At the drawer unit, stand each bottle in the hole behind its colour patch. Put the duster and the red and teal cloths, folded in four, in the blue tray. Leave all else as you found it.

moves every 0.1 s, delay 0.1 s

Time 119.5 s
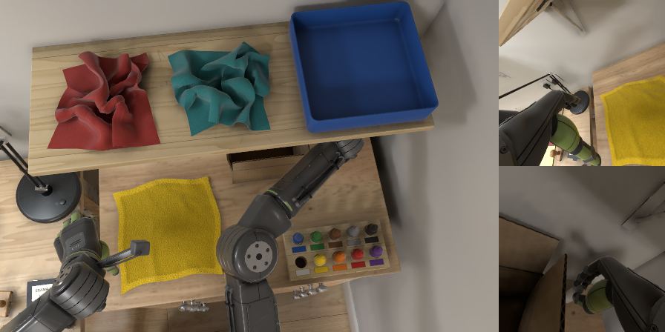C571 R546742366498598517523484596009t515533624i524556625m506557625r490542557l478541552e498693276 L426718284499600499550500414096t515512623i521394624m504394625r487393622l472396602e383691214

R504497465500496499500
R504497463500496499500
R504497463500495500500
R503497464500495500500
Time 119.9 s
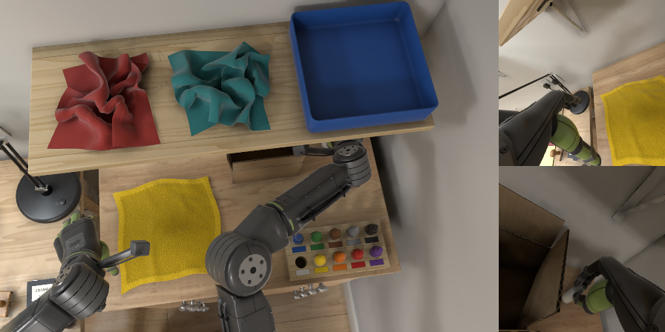C571 R549742352498598518517483597009t515533624i524556625m506557625r490542556l478542551e494683271 L426718284499600499550500414096t515512623i521394624m504394625r487393622l472396602e382691214

R500495464500495499500e497481485
R495492465499494499500e495480483
R491490465499493499500
R489489465500493499500
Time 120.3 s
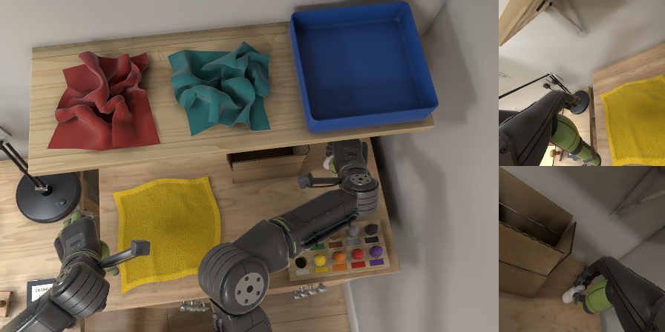C571 R548740337498598517509483598009t515533624i524556625m506557625r490542556l478542551e492675264 L426718284499600499550500414096t515512623i521394624m504394625r487393622l472396602e383691214

R489489467500494499500
R490489469499494499500
R491491474499495499500
R492493479500496500500
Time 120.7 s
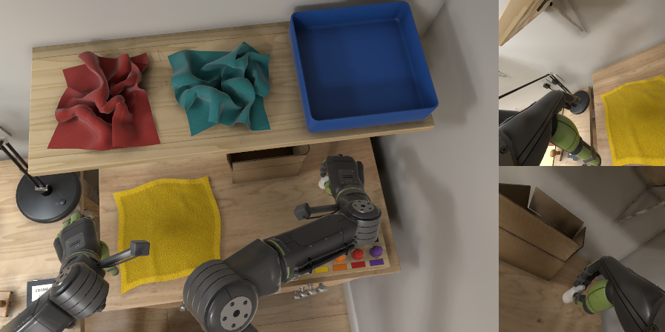C571 R544735324498598517499483598009t515533624i524556625m506557625r490542556l478542551e488668256 L426718284499600499550500414096t515512623i521394624m504394625r487393622l472396602e383691214

R495494484500497500500
R497496489e501494493
R498497494500499500500
R499498497500499500500
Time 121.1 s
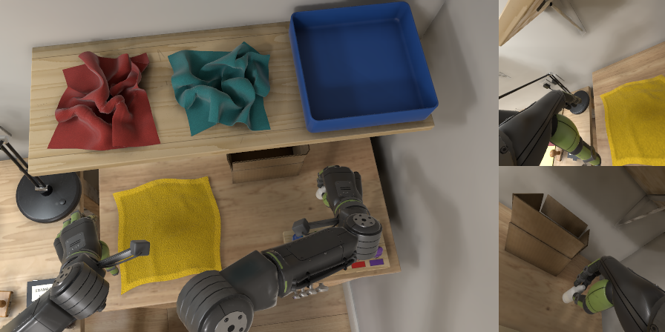C571 R542734318498598518496482598009t515533624i524556625m506557625r490542556l478542551e486665252 L426718284499600499550500414096t515512623i521394624m504394625r487393622l472396602e383691214

hold
hold
R498496497500499500500
R497493493499497499500
R497489489499495499500
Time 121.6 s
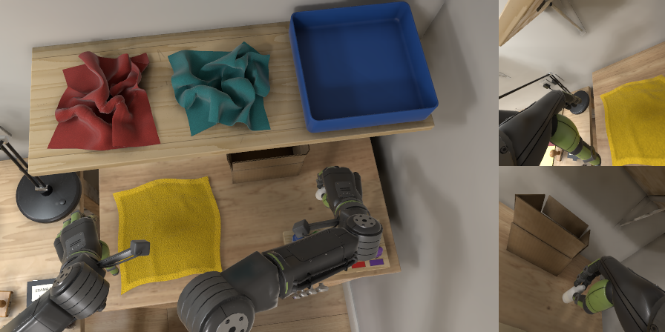C571 R542734317497598517495483598009t515533624i524556625m506557625r490542556l478542551e486664251 L426718284499600499550500414096t515512623i521394624m504394625r487393622l472396602e383691214

R496487486500493499500
R495484483499491499500e505488485
R493481480498489498500e511481476
R492480477498487498500e515476468
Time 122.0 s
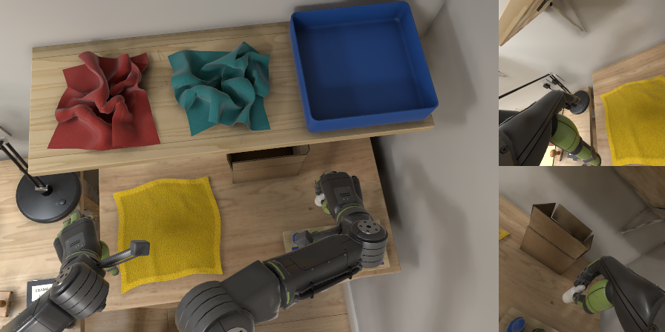C571 R540729312498599516485484598009t515533624i524556625m506557625r490542556l478542551e487661247 L426718284499600499550500414096t515512623i521394624m504394625r487393622l472396602e383691214

R492483475499487499500e518477466
R492489474499487500500e520481468
R491494474498487501500t502514495i498493497m500494497r499501499e521484470
R491497473497488502500e520488473
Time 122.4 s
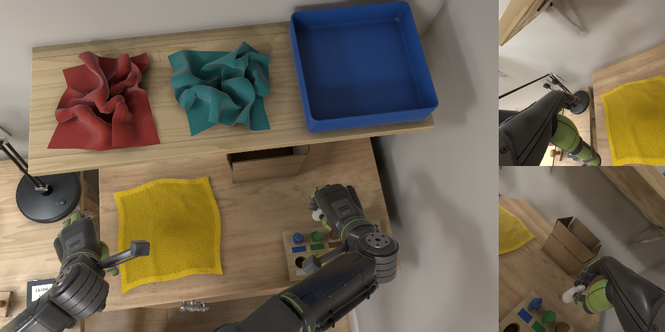C571 R537722302497599513466486593009t515533624i524556625m506557625r490542556l478542551e494651232 L426718284499600499550500414096t515512623i521394624m504394625r487393622l472396602e383691214

R491498472498487502500e513492480
R491498472498487502500e504496489
R491499472498488502500
R491502474498488502500
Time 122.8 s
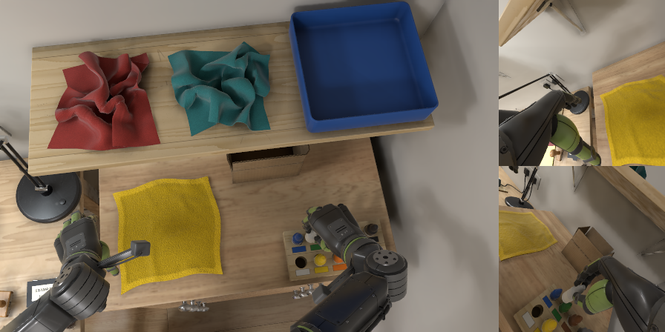C571 R533722290493599509449488585009t516533624i524556625m507557625r490543556l478542551e499648223 L426718284499600499550500414096t515512623i521394624m504394625r487393622l472396602e383691214

R492507478498488502500
R495515484e503501506
R497523491499498500500e497505517
R498523496e495507522
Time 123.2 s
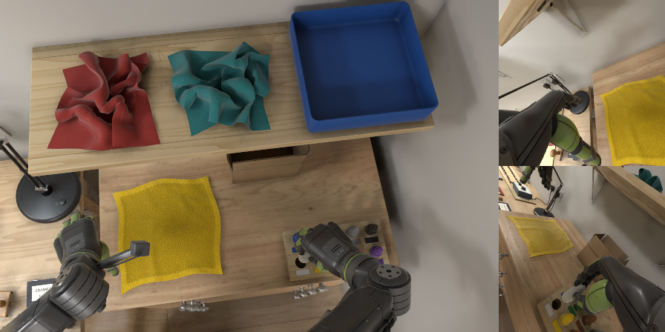C571 R530726281489599506437489577009t516533624i524556625m507557625r490543556l478542551e501647221 L426718284499600499550500414096t515512623i521394624m504394625r487393622l472396602e383691214

R499519498e496507523
R500514499e497507519
R500509499e498506514
Re498503508
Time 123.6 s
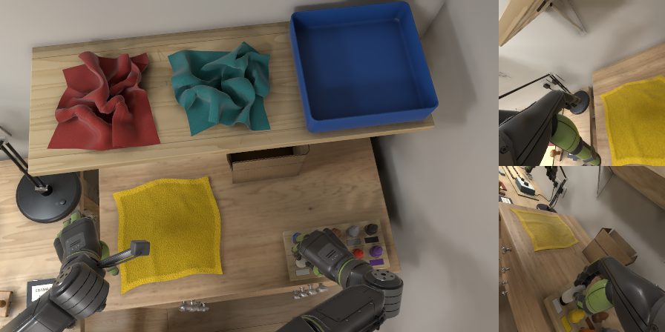C571 R530735280489599505437490577009t516533624i524556625m507557625r490543556l478542551e499650230 L426718284499600499550500414096t515512623i521394624m504394625r487393622l472396602e383691214

R499499498
hold
R500499499
hold
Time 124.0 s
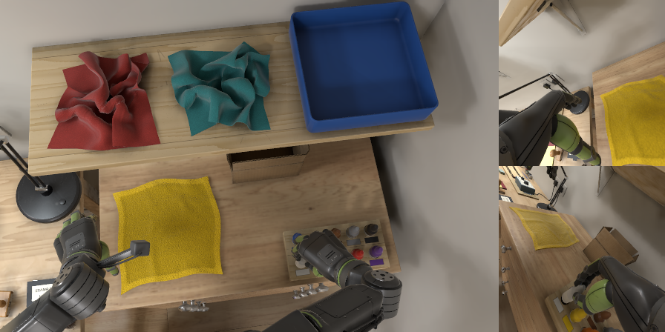C571 R530736280490599505437490577009t516533624i524556625m507557625r490543556l478542551e498650232 L426718284499600499550500414096t515512623i521394624m504394625r487393622l472396602e383691214

hold
hold
R500500498502500500500e500502502
R500502498503500500500e498503505
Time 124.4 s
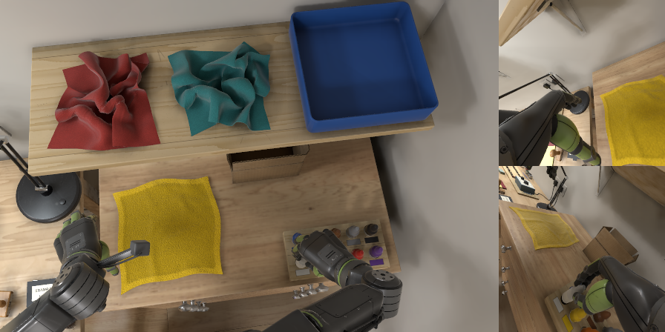C571 R530736280490599505437489577009t516533624i524556625m507557625r490543556l478542551e498650232 L426718284499600499550500414096t515512623i521394624m504394625r487393622l472396602e383691214

R500502498503500499500e497503506
R500502498503500499500e498503506
R500502498e498504508
R500504499e498505510
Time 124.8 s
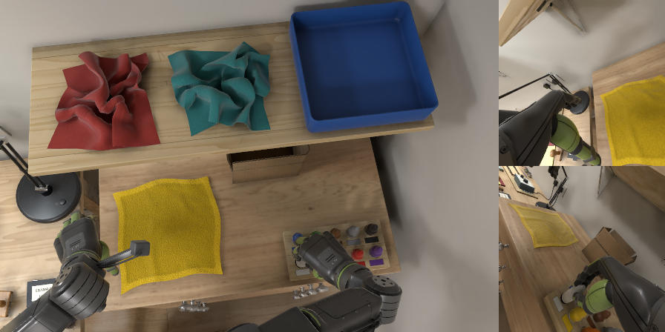C571 R530737280490599509437487576009t516533624i524556625m507557625r489543556l478542551e497651234 L426718284499600499550500414096t515512623i521394624m504394625r487393622l472396602e383691214

R500505499e498505511
R500505499e498505511
R499504499e499504508
R499504499e501503505
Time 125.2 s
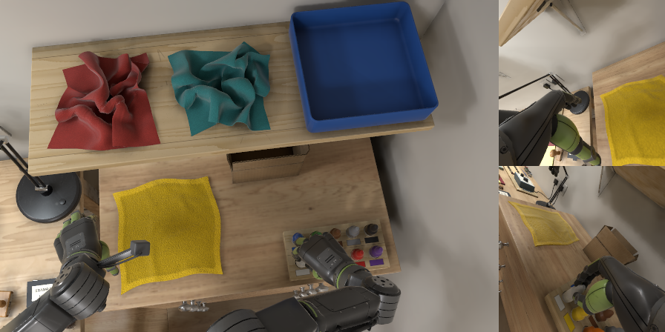C571 R530740280490599510437487576009t516533624i524556625m507557625r489543556l478542551e496654238 L426718284499600499550500414096t515512623i521394624m504394625r487393622l472396602e383691214

R500504499e503502504
R500504499
R500504499
R499504498
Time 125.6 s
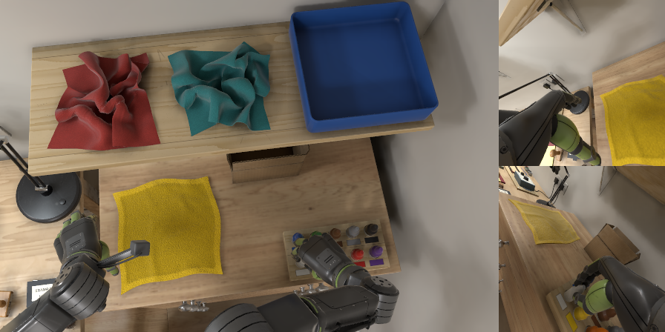C571 R530742280490599509437487576009t516533624i524556625m507557625r490543556l478542551e497655240 L426718284499600499550500414096t515512623i521394624m504394625r487393622l472396602e383691214

R499504498
R500504499
R500504499
hold
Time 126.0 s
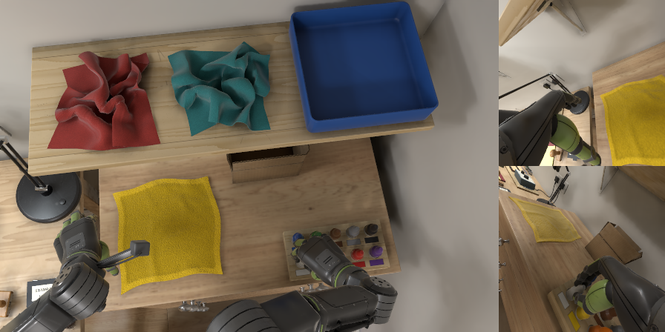C571 R530744280490599510437486576009t516533624i524556625m507557625r489543556l478542551e498655241 L426718284499600499550500414096t515512623i521394624m504394625r487393622l472396602e383691214

R500498499
hold
R499499499
hold
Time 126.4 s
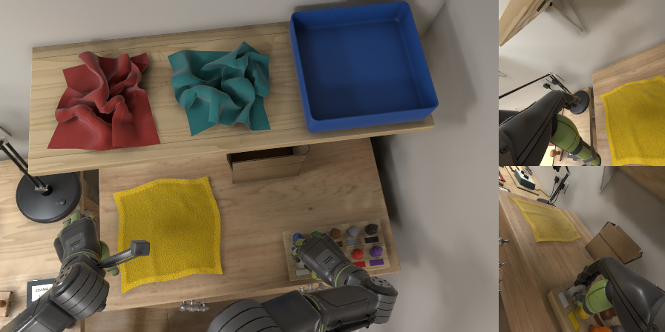C571 R530744280490599509437487576009t516533624i524557625m507557625r490543556l478542551e498655242 L426718284499600499550500414096t515512623i521394624m504394625r487393622l472396602e383691214

hold
hold
Rt501509497i499495498m499495498
Rt500503500i500499500m500499500
Rt500499500i500501500m500501500
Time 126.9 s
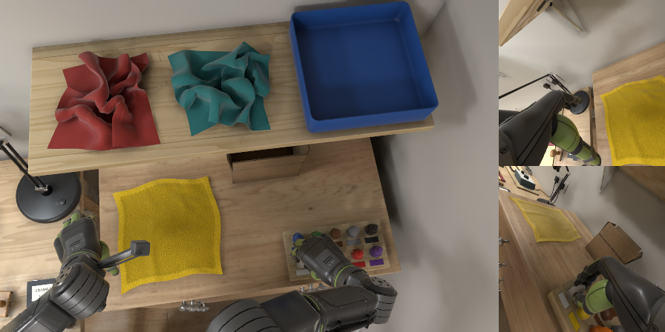C571 R530744280490599509437487576009t516533624i524557625m506557625r490543556l478542551e498655242 L426718284499600499550500414096t515512623i521394624m504394625r487393622l472396602e383691214

Rt500497500i500503500m500504500
Rt500495500i500506500m500507500r500500501
Rt500492500i500511500m500510500r500499502l500500503
Rt500496500i499508500m500507500r500498506l500499503
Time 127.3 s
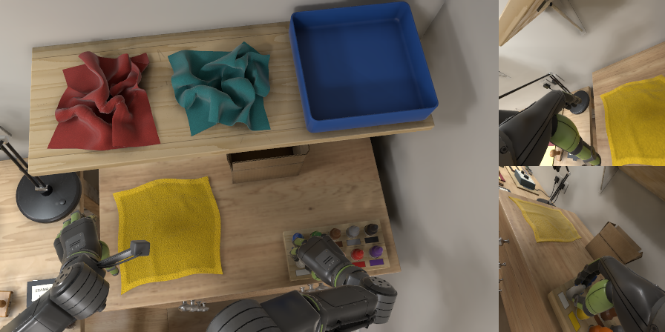C571 R530744280490599509437487576019t516528624i524562625m507563625r490543556l478542551e498655242 L426718284499600499550500414096t515512623i521394624m504394625r487393622l472396602e383691214

Rm500503500r500499504l501498506
Rr501497504l501499503
Rt499501500r501498504l500500503
Rr500499503l500500502
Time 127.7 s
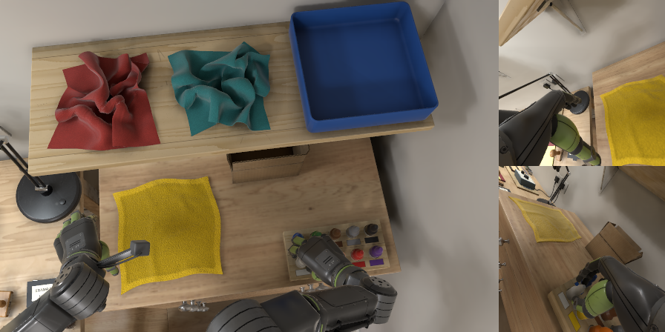C571 R530744280490599509437487576028t516525624i523568625m507568625r490540562l478540557e498655242 L426718284499600499550500414096t515512623i521394624m504394625r487393622l472396602e383691214

hold
Rr500501502l501499502
R500498499
R500494499
R499488499
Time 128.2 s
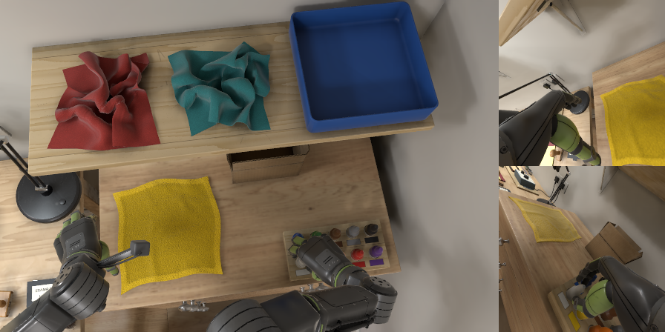C571 R530744280490599509437487576027t515526624i523568625m507568625r490540566l479539560e498655242 L426718284499600499550500414096t515512623i521394624m504394625r487393622l472396602e383691214

R499481498
R501477499501501500500
R503476503501503500500
R505479508500506500500
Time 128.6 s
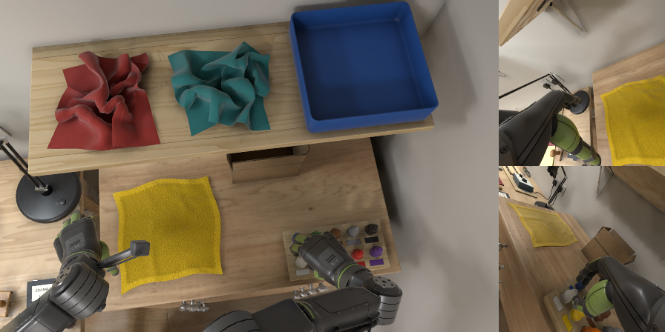C571 R530736280490599510438486577027t515526624i523568625m507568625r490540566l479539560e495654238 L426718284499600499550500414096t515512623i521394624m504394625r487393622l472396602e383691214

R508486513500510500500
R510492516500513500500
R511495518500514500500
R511496518500514499500
